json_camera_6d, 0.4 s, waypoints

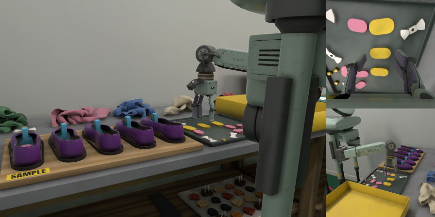R 165 31 1057, -1 98 21, -54 -18 83, 74. Base. Camera 1131, 1 -98 -21
{"arm": {"position": [0.165, 0.031, 1.057], "rotation": [-0.845, 0.103, -0.525, -0.535, -0.178, 0.826], "gripper": 0.074}, "base": [0.000, 0.000, 0.000]}

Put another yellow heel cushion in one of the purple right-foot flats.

{"arm": {"position": [0.165, 0.056, 1.062], "rotation": [-0.840, 0.104, -0.533, -0.543, -0.177, 0.821], "gripper": 0.074}, "base": [0.000, 0.000, 0.000]}
